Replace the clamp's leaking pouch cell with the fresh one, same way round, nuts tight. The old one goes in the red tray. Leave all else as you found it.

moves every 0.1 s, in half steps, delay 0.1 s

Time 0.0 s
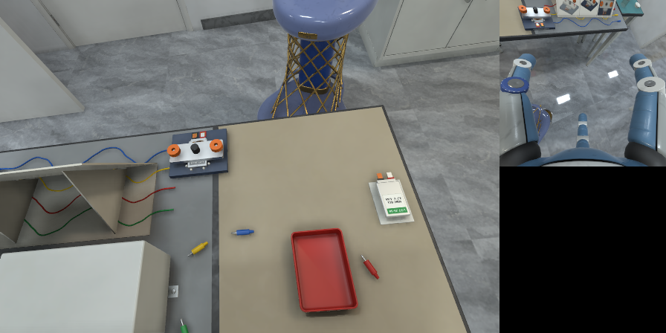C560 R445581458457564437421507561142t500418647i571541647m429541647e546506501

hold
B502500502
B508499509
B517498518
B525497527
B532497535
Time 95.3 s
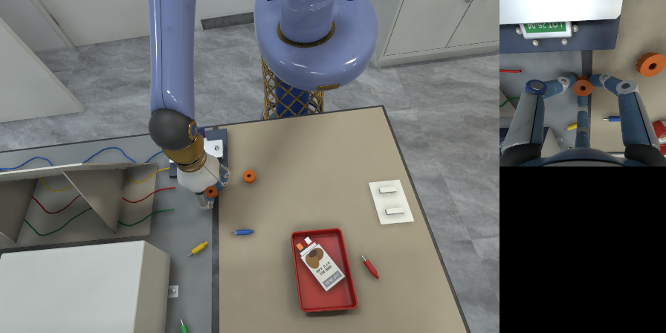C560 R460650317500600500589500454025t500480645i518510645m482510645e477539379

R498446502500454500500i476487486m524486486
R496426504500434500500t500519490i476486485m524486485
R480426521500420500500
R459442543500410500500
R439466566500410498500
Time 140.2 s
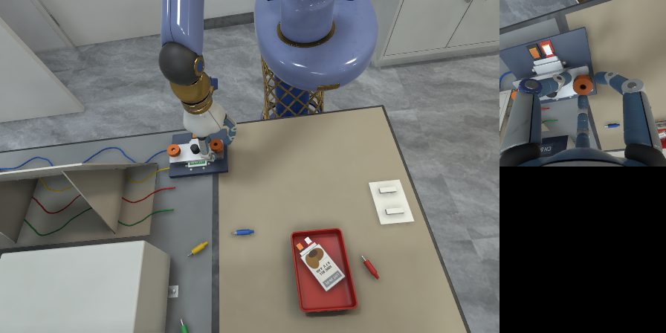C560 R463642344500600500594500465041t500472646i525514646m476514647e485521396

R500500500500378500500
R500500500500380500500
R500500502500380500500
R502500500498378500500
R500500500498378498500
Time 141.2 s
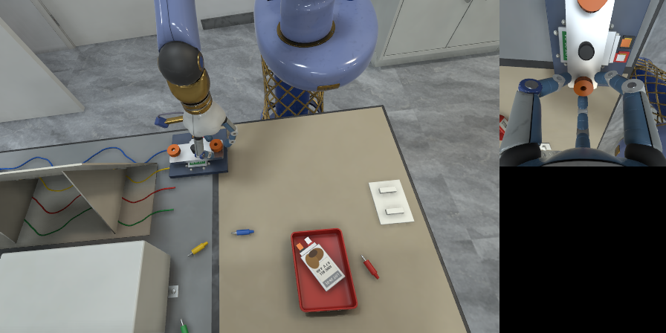C560 R463642344500600500538500593041t500472646i525514646m476514647e472526404

R500498500t500502500i498499500m503498500
R500498500500502500500t500508500i493496500m505497500
R500498500t500510500i491495500
R500500500500504500500t500505500i496498500m505497500
R500500500500510500500t500504500i498499500m501500500
R500500500500522500500t500507497i490494495m511494495
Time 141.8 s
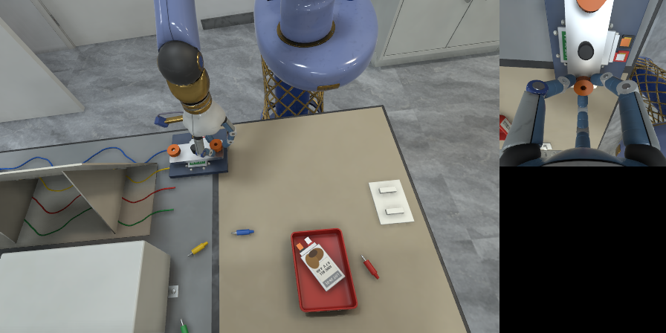C560 R463642344500600500540500592029t500479647i520511647m480512647e473526404

R500500500500560500500t500514493i480489489m519488489
R500500500500596500500t500514493m519488489
R500498500500616502500t500514493i480489489m519487489
R500498500500620502500t500516492i477488487m521486487
R500498500500620500500t500518490i475487484m524485485
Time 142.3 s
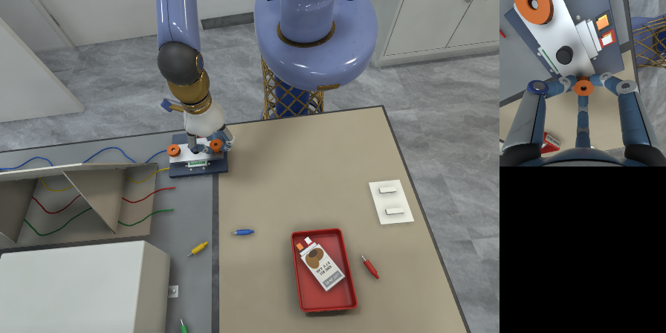C560 R463642344500600500594500533025t500481646i519510646m482511646e479522400

R500498500500620500500t500519490i473487484
R500498498502620500500m524484485
R500498498502620500500
R500498498500618500500
R500498498500618502500e523494486
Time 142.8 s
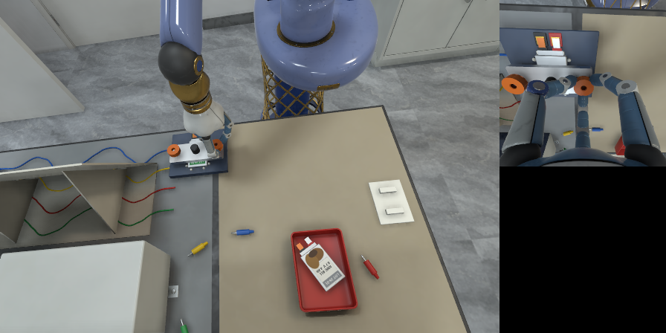C560 R463642345500600500573500432025t500481646i519510646m482511646e487520394

R500498498500620502500
R498498498500620500500
R498498496500620500500
R498498496500620500500
R498498498500620502500
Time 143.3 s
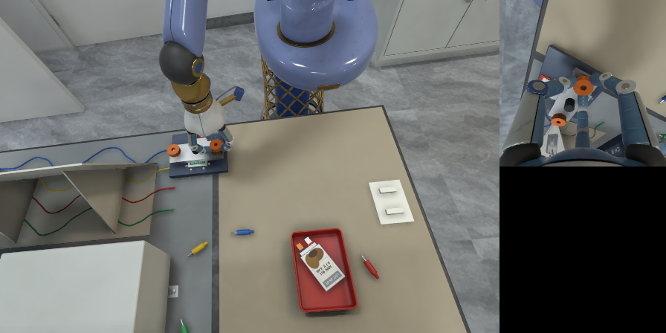C560 R464642345500600500474500403025t500480646i518509646m482510646e494519390

R496498498500618502500
R496498498500618500500
R496496500500620500500
R496496500500620502500
R496498500500620502500
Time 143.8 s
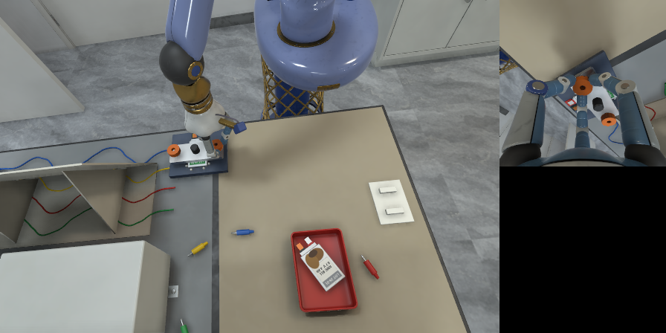C560 R464642344500600500403500477025t500480646i518509646m481509646e501520384

R496498500500620502500
R496496500500620502500t500521489i475488485m525487485
R498496502500620502500
R498498502500620500500
R498498502500618500500
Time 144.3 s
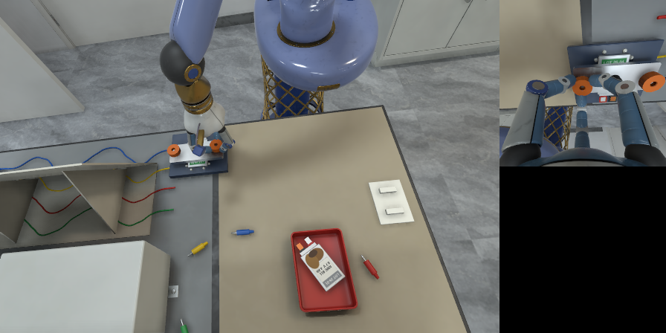C560 R464643344500600500427500568025t500480646i517510646m481509646e508521379

R498496502500618502500
R498496502500620502500
R498496502500618500500e526512480
R496496502500604500500
R496496502500586500500
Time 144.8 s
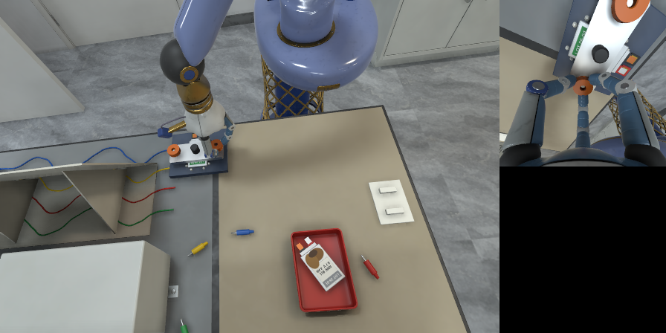C560 R464643344501600500531500595025t500480646i519507646m483513646e515524373

R498496502500568502500i473491484m522481484
R500496502502554500500i472495485m521477484
R500496502502542500500i471497485m519474484
R498496502500532500500i470499485m518473484
R500496502500518500500i469500484m518472483
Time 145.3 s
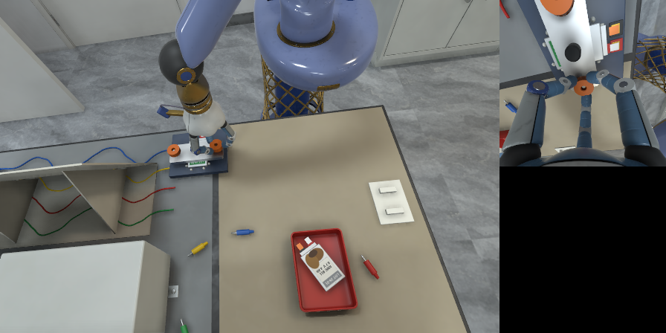C560 R463643344500600500568500573024t500482645i520503646m485516646e519527370

hold
Ri469501484m519472483
hold
Rt501519490i468502484m519473483
hold
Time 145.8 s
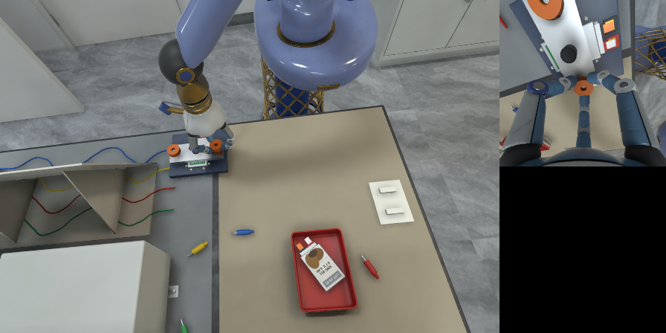C560 R463643344500600500571500570024t500482645i519505646m482513646e519527370

R500496502
R502494502i468502484
hold
hold
Rt501514493i475498488m520485488
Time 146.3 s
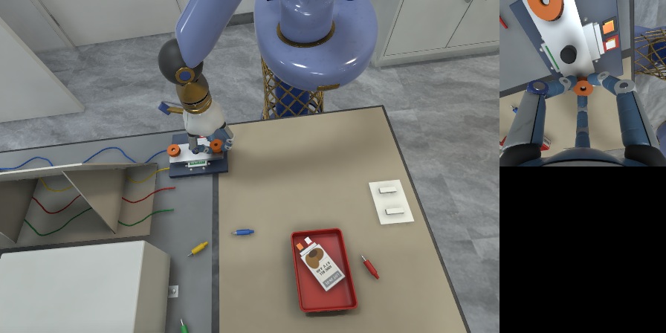C560 R463643345500600500571500570024t500482645i518507646m480510647e519527370

Rt500505498i492499497m506494497
Rt500499500i501500500m500501500
R502494502500500500500t500499500i501501500m499500500
R500494500500498500500t500499500i501502500m498500500
R500490500500492500500t500499499i501502499m498501499
R500476500500472500500t500495500i505505500m496503500
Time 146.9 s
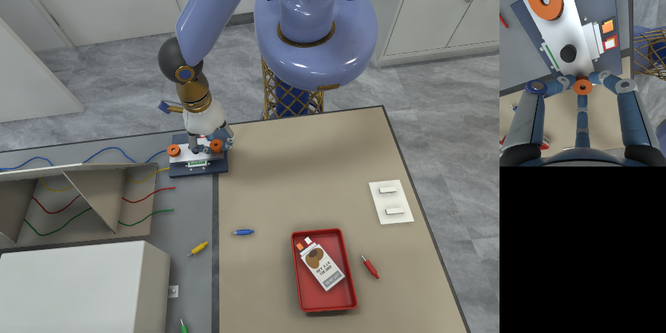C560 R463642345500600500571500571030t500479646i521507647m478512647e519526371

R500458500500448502500t500488500i509508500m492505500
R498438498495424508500t500483501i513511501m488507500
R498428496489410513500t500481501i515511501m485509500
R495432492480414525500t500484500i513509500m487508500
R491442489473426536500m492505500
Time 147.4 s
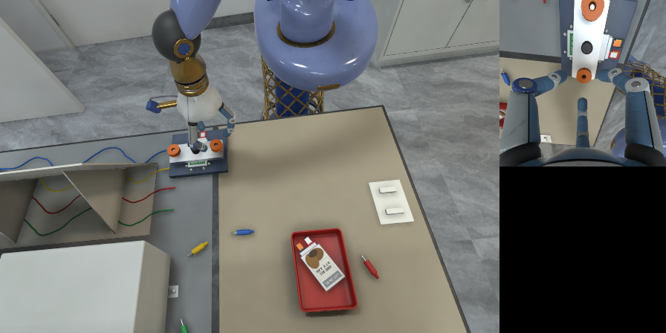C560 R462626343492599490512511599071t500456647i537521647m462522647e520514387

R489450485469438544500
R489456487469448544500t500499500
R493468489477464534500
R494480494486480523500
R496488494493486518500
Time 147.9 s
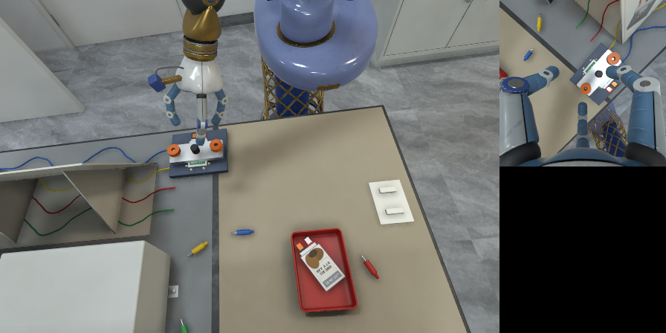C560 R460616339471588461465528589079t500452646i542523647m459524647e519506407

R498488494493488516500
R498488496491488515500
R496490496491486515500
R496490498493488514500
R496492500495490512500e478498526
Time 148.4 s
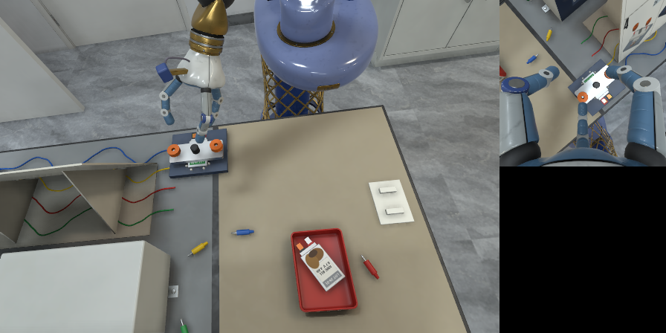C560 R458613338465581453452528583079t500452646i542523647m459524647e516505413

R500490498495492512500e478498526
R496488498495492512500e482498523
R498488496495492510500e489498517
R501490492495492510500e493500512
R498492494495492510500e495500510
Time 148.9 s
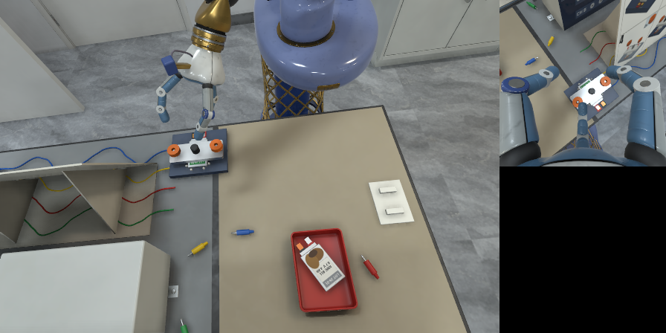C560 R458611337460574447443526578079t500452646i542523647m459524647e512505418

R498492496495492510500e495500508
R498494496495494508500e496500506
R500496496
R500500498500500502500
hold
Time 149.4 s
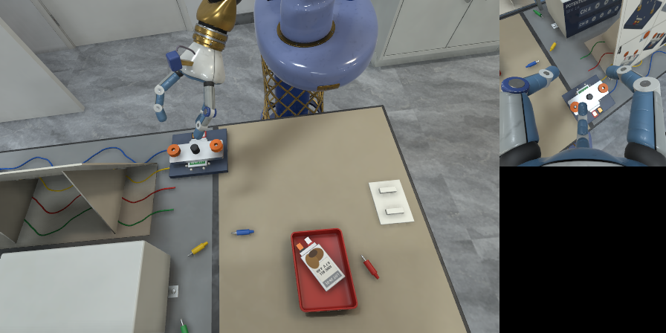C560 R457609336458571443439524575079t500452646i542523647m459524647e512505419

R500500500
hold
hold
hold
hold
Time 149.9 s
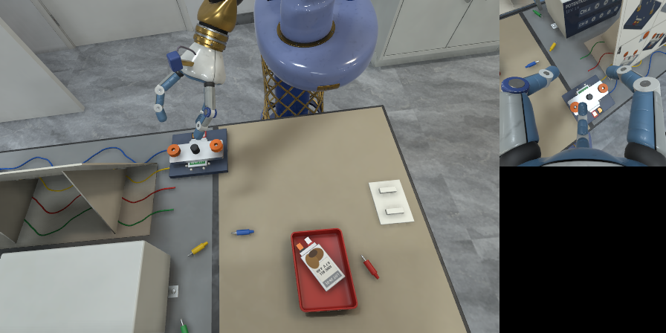C560 R457609336458571443439524575079t500452646i542523647m459524647e512505419

hold
hold
hold
hold
hold
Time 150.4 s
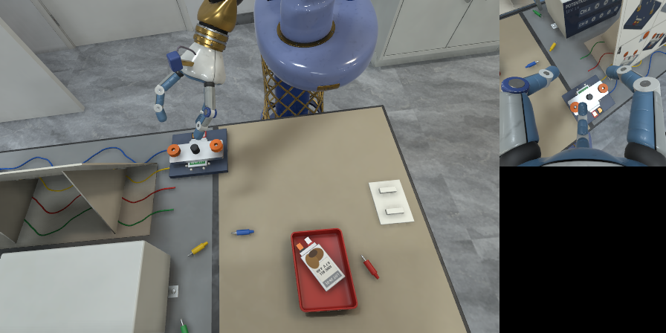C560 R457609336458571443439524575079t500452646i542523647m459524647e512505419

done
